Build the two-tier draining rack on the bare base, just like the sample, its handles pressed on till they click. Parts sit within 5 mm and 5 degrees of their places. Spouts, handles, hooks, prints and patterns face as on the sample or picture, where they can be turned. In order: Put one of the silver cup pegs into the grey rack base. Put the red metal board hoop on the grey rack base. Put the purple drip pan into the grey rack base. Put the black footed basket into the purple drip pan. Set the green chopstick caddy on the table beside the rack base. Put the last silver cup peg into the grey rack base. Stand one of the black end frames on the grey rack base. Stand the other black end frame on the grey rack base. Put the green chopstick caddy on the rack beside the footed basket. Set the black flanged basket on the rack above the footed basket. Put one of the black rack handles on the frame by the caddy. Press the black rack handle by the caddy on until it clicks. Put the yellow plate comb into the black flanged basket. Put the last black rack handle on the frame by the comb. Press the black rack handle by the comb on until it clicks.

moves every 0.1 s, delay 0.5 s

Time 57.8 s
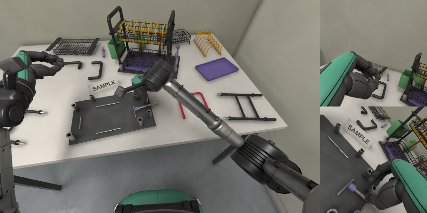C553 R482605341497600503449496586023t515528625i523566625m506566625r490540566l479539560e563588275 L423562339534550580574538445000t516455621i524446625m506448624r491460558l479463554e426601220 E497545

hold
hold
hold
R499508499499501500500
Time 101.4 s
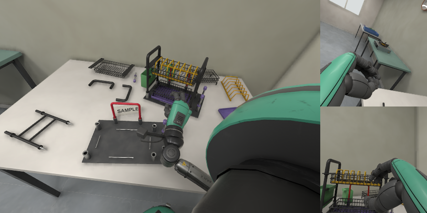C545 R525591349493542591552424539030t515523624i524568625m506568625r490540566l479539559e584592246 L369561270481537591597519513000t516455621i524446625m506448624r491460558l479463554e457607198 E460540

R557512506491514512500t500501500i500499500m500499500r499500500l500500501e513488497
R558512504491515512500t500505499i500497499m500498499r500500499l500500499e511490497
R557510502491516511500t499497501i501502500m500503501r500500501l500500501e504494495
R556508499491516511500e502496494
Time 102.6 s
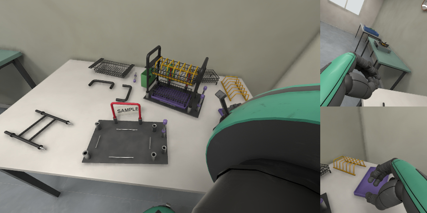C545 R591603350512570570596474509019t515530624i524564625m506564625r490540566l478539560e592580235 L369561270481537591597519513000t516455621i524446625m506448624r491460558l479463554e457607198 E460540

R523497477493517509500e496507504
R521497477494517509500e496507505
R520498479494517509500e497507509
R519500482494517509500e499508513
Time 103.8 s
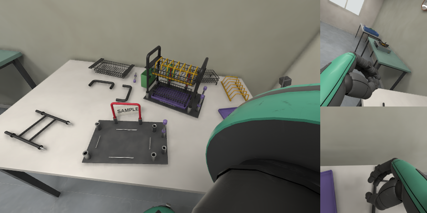C545 R621603327517590539584508446019t515530624i524564625m506564625r490540566l478539560e589587243 L369561270481537591597519513000t516455621i524446625m506448624r491460558l479463554e457607198 E460540

R510510509496517510500e527464524
R509512517496517510500e519475533
R507514529496517510500e511486545
R506517538497517510500e503496554
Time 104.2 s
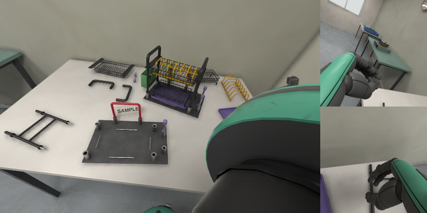C545 R624605327515593533573512433019t515530624i524564625m506564625r490540566l478539560e601575246 L369561270481537591597519513000t516455621i524446625m506448624r491460558l479463554e457607198 E460540

R505518544497517509500e498496558
R505519544498517509500e494495558
R504517542498517508500e490492556
R504515536498515508500
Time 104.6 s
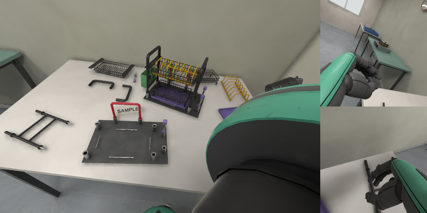C545 R628608331510596526556516419019t515530624i524564625m506564625r490540566l478539560e609565254 L369561270481537591597518513000t516455621i524446625m506448624r491460558l479463554e457607198 E460540

R504511528499511506500
R504507518500507503500
R502503508500504501500
hold
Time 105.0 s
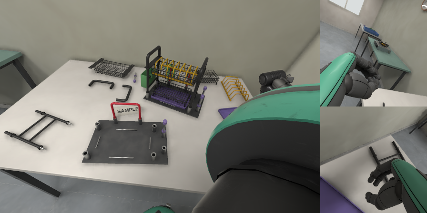C545 R629617350502598520529519406019t515530624i524564625m506564625r490540566l478539560e608562283 L369561270481537591597519513000t516455621i524446625m506448624r491460558l479463554e457607198 E460540

hold
R500507498501499501500
R500515496501499502500
R501520496501499503500
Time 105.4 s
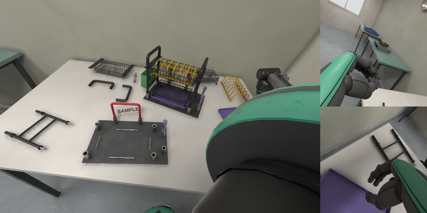C545 R630621359498598519517519403019t515530624i524564625m506564625r490540566l478539560e604559295 L369562270481537591597519513000t516455621i524446625m506448624r491460558l479463554e457607198 E460540

R501520497
R500518499501500501500
R500516500
R500514500
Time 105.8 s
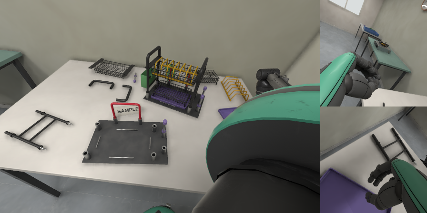C545 R630624358497598520517520403019t515530624i524564625m506564625r490540566l478539560e604560294 L369562270481537591597519513000t516455621i524446625m506448624r491460558l479463554e457607198 E460540

R500512500
R500507500
hold
hold
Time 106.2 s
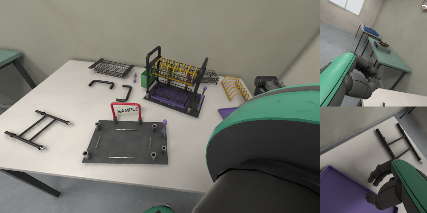C545 R630631357495598521517521404019t515530624i524564625m506564625r490540566l478539560e603563294 L369561270481537591597519513000t516455621i524446625m506448624r491460558l479463554e457607198 E460540

R500501500t500505500i500497500m500495500
R500503500
Rm500495500
R500502501t500504500i500498501m500495500
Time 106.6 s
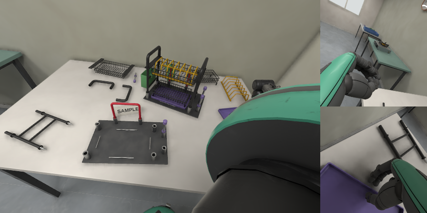C545 R630635357495598521517521404019t515530624i524564625m506564625r490540566l478539560e602564295 L369562270481537591597519513000t516455621i524446625m506448624r491460558l479463554e457607198 E460540

Rt500504500i500498501m500495500
Ri500497501m500495500
Rt500504500i500496500m500495500
Rt500504500i500495500m500495500
Rt500499500i500495500m500500499
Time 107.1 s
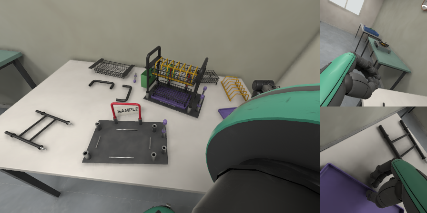C545 R630635357495598521517521404010t515534624i524560624m506559625r490540566l478539560e602564296 L369562270481537591597519513000t516455621i524446625m506448624r491460558l479463554e457607198 E460540

Ri500496500m500501499
Rt501507498i499499499m500496498
Rt502518494i499497498m499492497r500500498l501501498
Rt503526490i498493496m499488495r500500497
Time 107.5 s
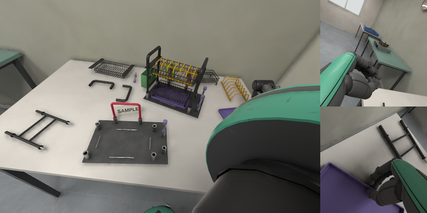C545 R630635357495598521517521404002t515537625i524556625m506554626r490540566l478539560e602564296 L369562270481537591597519513000t516455621i524446625m506448624r491460558l479463554e457607198 E460540

Rt503526489i498491496l501501497
Rm499488494r500500497
Rt503524490l501498498
Rl501498498
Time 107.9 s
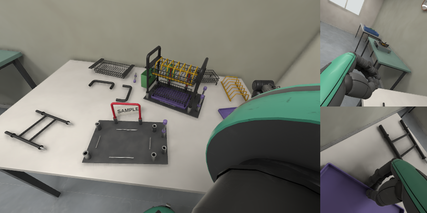C545 R630635357495598521517521404001t515536625i524552625m506553625r490540566l478539560e602564296 L369562270481537591597519513000t516455621i524446625m506448624r491460558l479463554e457607198 E460540

hold
hold
hold
hold
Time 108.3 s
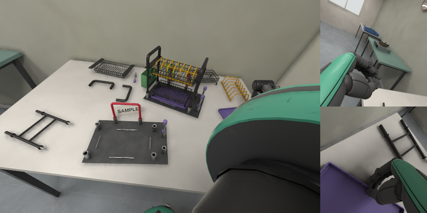C545 R630635358495598521517521404000t515539624i523552625m507552625r490541562l479540556e602564295 L369562270481537591597519513000t516455621i524446625m506448624r491460558l479463554e457607198 E460540

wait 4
R500496499
R500490499
R500483500501500500500
R500479500e506493493
R499480499501500501500e506493494
R499484499
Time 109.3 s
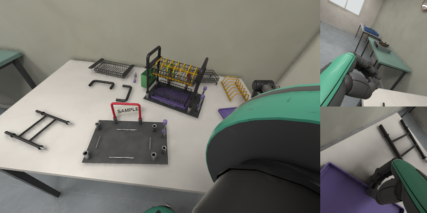C545 R630635357495598521517521404000t515539624i523552625m507552625r490540561l480538555e602564295 L369562270481537591597519513000t516455621i524446625m506448624r491460558l479463554e457607198 E460540

R500492500501500500500
hold
R500499500
hold
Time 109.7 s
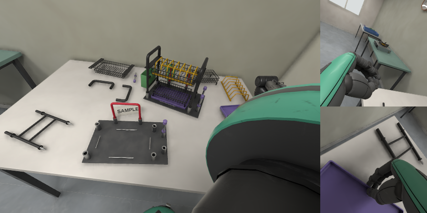C545 R630628357495597522516522404000t515539624i523553625m507552625r490540561l480538555e604561293 L369561270481537591597519513000t516455621i524446625m506448624r491460558l479463554e457607198 E460540

hold
hold
R500490500
R499481500501499501500
